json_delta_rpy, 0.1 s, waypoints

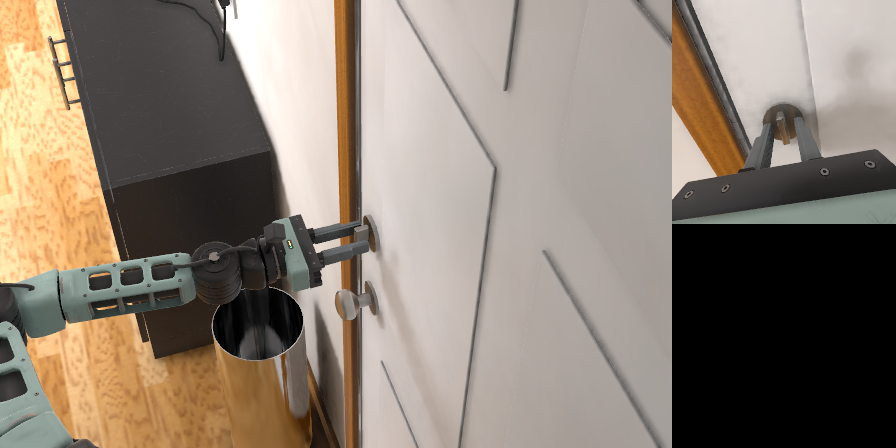R 820 -204 1099, 70 -71 0, -71 -70 0, 30. Camera -153 -697 2373, 58 32 -75, 46 -89 -2

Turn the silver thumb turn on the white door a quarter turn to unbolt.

{"arm": {"position": {"x": 3.9, "y": -3.1, "z": -0.1}, "rotation": {"roll": -0.1, "pitch": -0.1, "yaw": -0.3}}}
